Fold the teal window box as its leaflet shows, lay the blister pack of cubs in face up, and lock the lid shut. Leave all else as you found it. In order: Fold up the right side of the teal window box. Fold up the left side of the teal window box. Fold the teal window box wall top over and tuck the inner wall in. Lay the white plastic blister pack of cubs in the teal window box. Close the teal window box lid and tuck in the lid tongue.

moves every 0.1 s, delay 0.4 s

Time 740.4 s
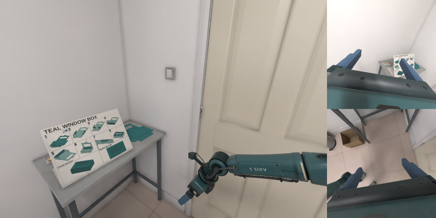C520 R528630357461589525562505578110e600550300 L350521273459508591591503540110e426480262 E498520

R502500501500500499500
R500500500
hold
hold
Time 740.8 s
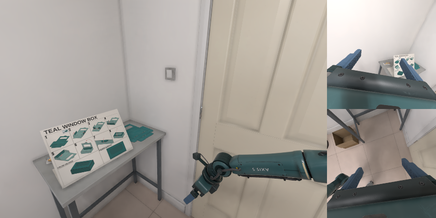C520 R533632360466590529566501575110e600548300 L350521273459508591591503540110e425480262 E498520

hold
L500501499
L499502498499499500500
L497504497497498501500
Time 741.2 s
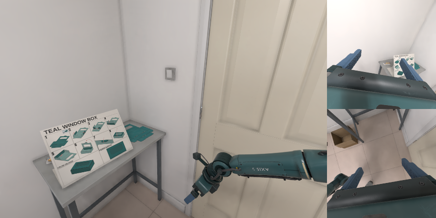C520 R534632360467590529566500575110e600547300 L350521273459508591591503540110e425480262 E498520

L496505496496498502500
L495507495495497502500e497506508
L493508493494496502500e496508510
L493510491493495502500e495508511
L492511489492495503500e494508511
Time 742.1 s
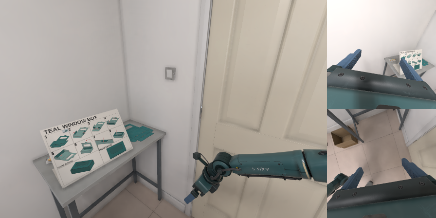C520 R534632360467590529566500575110e600547300 L347525269453515587588511546110e423483266 E498520

L490511478485492505500e490517516
L490511476484492506500e489519517
L490509474482492507500e489520517
L491507471480492507500e489522517
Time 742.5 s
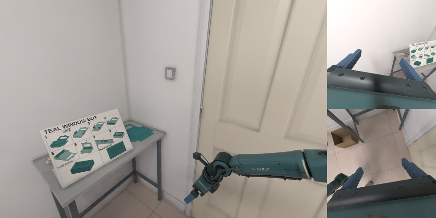C520 R534632360467590529566500575110e600547300 L343530262444526579583524551110e420488272 E498520

L492503469479491507500e488525517
L493500468477491508500e487527517
L495497467475492509500e487529516
L497493467474492509500e487531514
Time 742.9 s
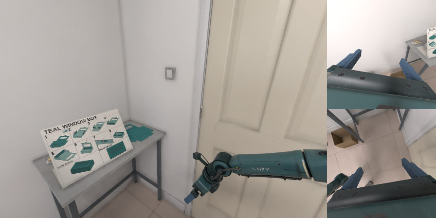C520 R534632360467590529566500575110e600547300 L339535252433538564574543551110e415496279 E498520

L498487467472492509500e486533513
L500482468471491509500e486534511
L502477470469492509500e486536509
L505472473468492510500e486538507
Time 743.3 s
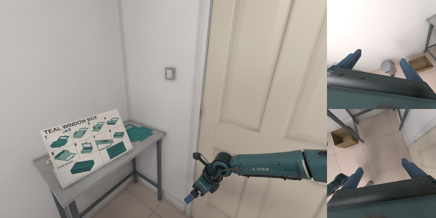C520 R534632360467590529566500575110e600547300 L337535239422548540562567541110e410507286 E498520

L507466477466492510500e484541504
L510461483465492510500e485540501
L513457490463492509500e485541498
L516454498462493510500e485542496
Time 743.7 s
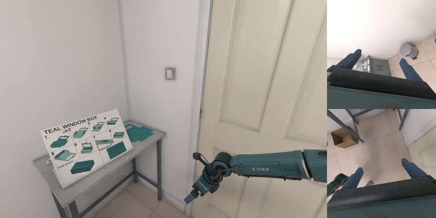C520 R534632360467590529566500575110e600547300 L337527225412547509548587513110e404521290 E498520

L518451506460493510500e485541492
L521450515459492510500e487540490
L524452526459492510500e486541486
L526454537458492510500e485538481
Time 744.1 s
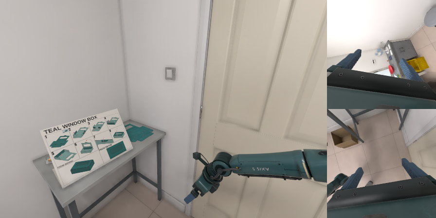C520 R534631360467590529566500575110e600547300 L342511218408531478537589472110e397538291 E498520

L528458546457492510500e485536478
L530464557456492511500e487534476
L532472566455492511500e487533474
L534483575454491512500e487529470
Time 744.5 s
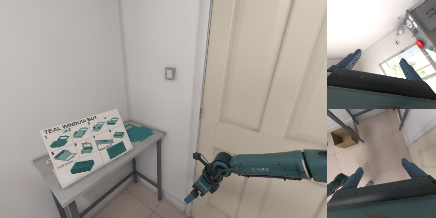C520 R534632360467590529566500575110e600547300 L351490225409498458532562428110e391555286 E498520

L535494581454491513500e487526467
L535508586454492513500e487522465
L537522590454493515500e488518464
L542539597451494518500e488514463
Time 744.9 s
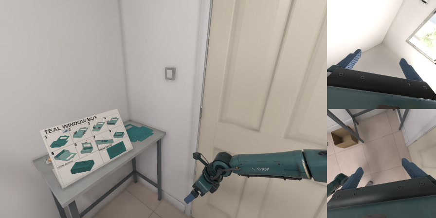C520 R534632360467590529566500575110e600547300 L363475249418457462537511408110e386570276 E498520

L551557608448498523500e489509465
L562571613450508528500e492504473
L572576605457520527500e495501486
L579572590465530523500e498498499
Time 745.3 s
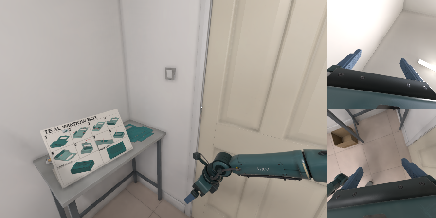C520 R534632360467590529566500575110e600547300 L379478285433426494551460424110e380580262 E498520

L583563571472536518500e501495508
L583556554476539513500e502493513
L583553539478539510500e503492517
L582553525478539509500e503491518
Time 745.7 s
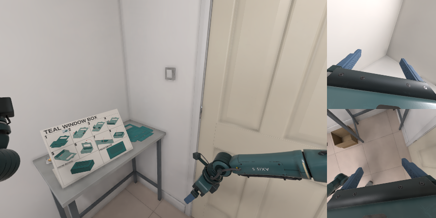C520 R534632360467590529566500575110e600547300 L404507331466423554566440456110e377583252 E498520

L579555513477539508500e503489519
L574556502476538508500e503487519
L567557491475536508500
L559556482474535509500
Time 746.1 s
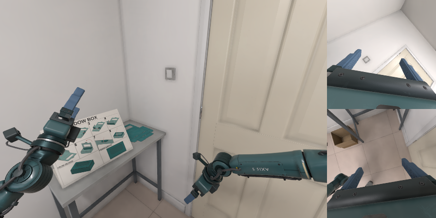C520 R534632360467590529566500575110e600547300 L438533356518448583554435447110e379581257 E498520

L550556474474533509500
L540553468473531509500
L530551462473529510500
L519547460473528511500
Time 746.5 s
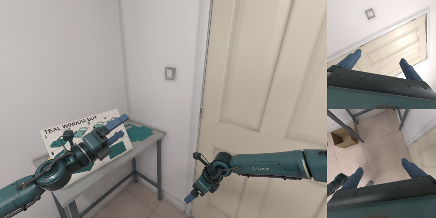C520 R534631360467590529566500575110e600547300 L469558357566481573533421449110e381578265 E498520

L510544458472526512500e506483516
L502540458472524514500e507480517
L494539459472522516500e509481518
L489542463472520521500e514481522
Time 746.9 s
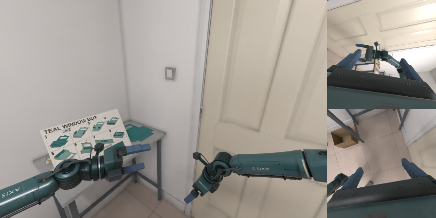C520 R534632360467590529566500575110e600547300 L487582344592513538526408470110e383571272 E498520

L485549470474517530500e521482527
L485553485480511537500e529484531
L488552501489505539500e535487532
L493545514499501536500e535490528
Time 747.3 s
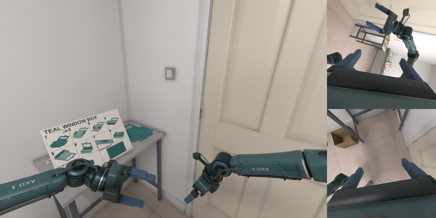C520 R534632360467590529566500575110e600547300 L488600326592538493538407499110e385565278 E498520

L496538522506498532500e536492525
L499531527510496527500e533494520
L501524531513496524500e532494517
L503519532515496521500e532495515
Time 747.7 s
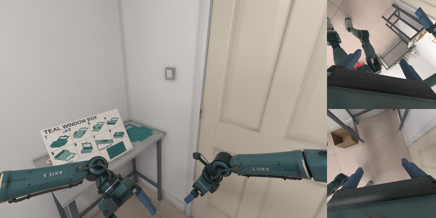C520 R534632360467590529566500575110e600547300 L482621319562569464577438515110e396558290 E498520

L505513533516495518500e531494513
L506508533517495516500e530494511
L507505533517495514500e529495509
L509501532517496512500e527496507
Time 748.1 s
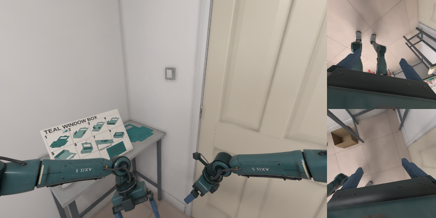C520 R534632360467590529566500575110e600547300 L480635330529593476595474514110e411556299 E498520

L510497531517497510500
L511494529517497508500
L512492528517497506500
L513491525516498505500
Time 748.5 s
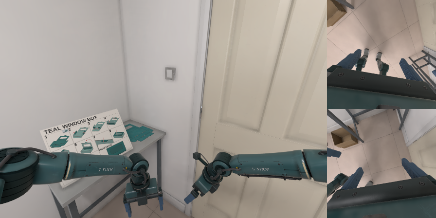C520 R534632360467590529566500575110e600547300 L482639344506600500598495517110e424554304 E498520

L514490523515498504500
L514489520514499504500
L513489519513499503500
L512489516512499502500
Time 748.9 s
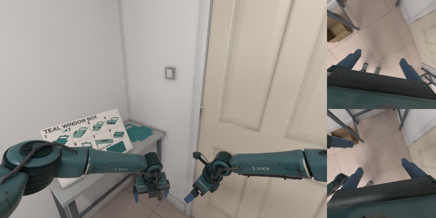C520 R534631360467590529566500575110e600547299 L487636357492597524598502522110e435551306 E498520

L512490514510500501500
L511490512509500500500
L510492509508500500500
L509493507506500500500
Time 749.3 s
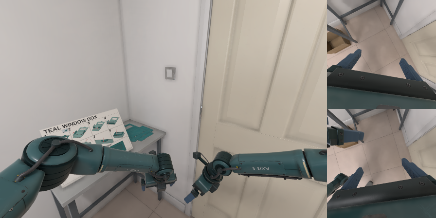C520 R534631360467590529566500575110e600547300 L492631366486589544597503524110e443549307 E498520

L506494506505500500500
L504496504
L503498502502501500500
hold
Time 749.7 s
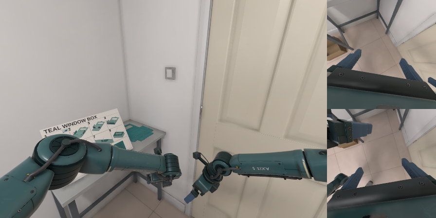C520 R534631360467590529566500575110e600547300 L497627372485582555597501525110e448548307 E498520

hold
hold
B501500500
B507501501
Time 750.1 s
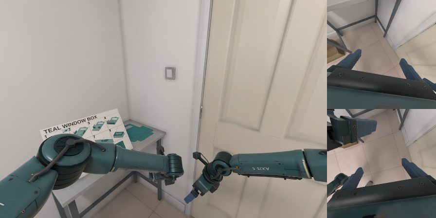C520 R534631360467590529566500575110e600547300 L499625374485579559597500524110e450548307 E498520

B515501502
B523502503
B531503505
B539504506
B546505507
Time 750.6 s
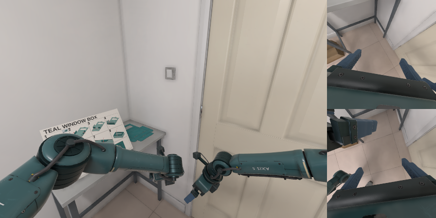C520 R534631360467590529566500575110e600547300 L499625374486579560597500524110e450548307 E498520

B552505507
B557505508
B561506509
B565507509
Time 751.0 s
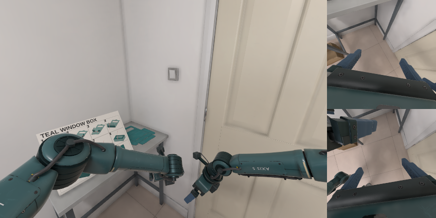C520 R534631360467590529566500575110e600547300 L499625374486579560597500524110e450548307 E498520

B569507510
B571507510
B572507510
B572507510
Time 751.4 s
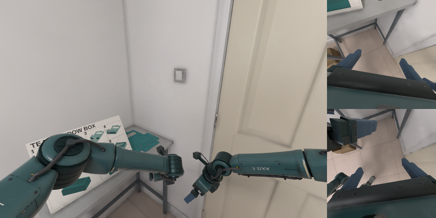C520 R534631360467590529566500575110e600547300 L499625374486579560597500524110e450548307 E498520

R500500500 B571507510
B568507510
B566507510
B562506509
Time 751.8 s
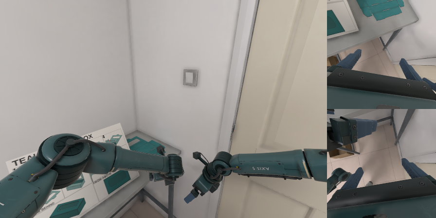C520 R534631360467590529566500575110e600547299 L499625374486579560597500524110e450548307 E498520

B558506508
B552505507
B546505507
B539504506
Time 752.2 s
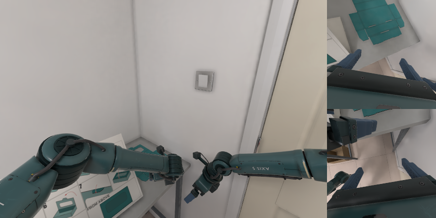C520 R534631360467590529566500575110e600547300 L499625374486579560597500524110e450548307 E498520

B532503505
B524502503
B516501502
B508501501
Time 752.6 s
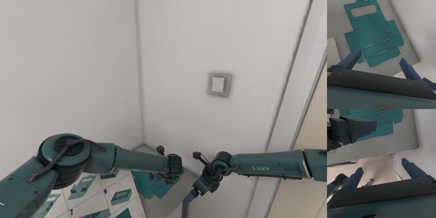C520 R534631360467590528566500575110e600547299 L499625373486579560597500524110e450548306 E498520

hold
hold
hold
hold
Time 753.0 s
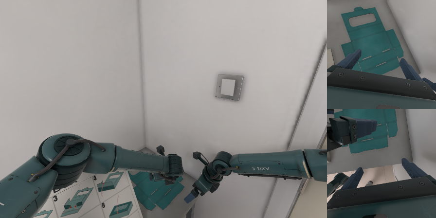C520 R534631360467590528566500575110e600547299 L499625373486579560597500524110e450548306 E498520

hold
hold
E501504
E506524
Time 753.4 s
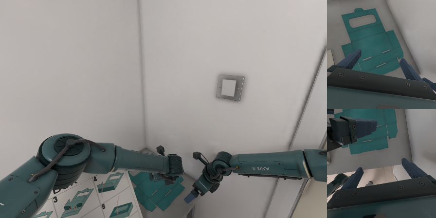C520 R534631360467590529566500575110e600547300 L499625374486579560597500524110e450548307 E498520

E514555
E522588
E527610
E528613
E524596
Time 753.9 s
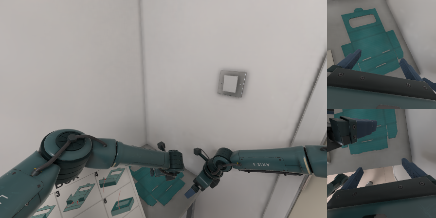C523 R535630360467590529567500575110e601546298 L501624374486579560597500523110e451546307 E498522

E516563
hold
hold
hold
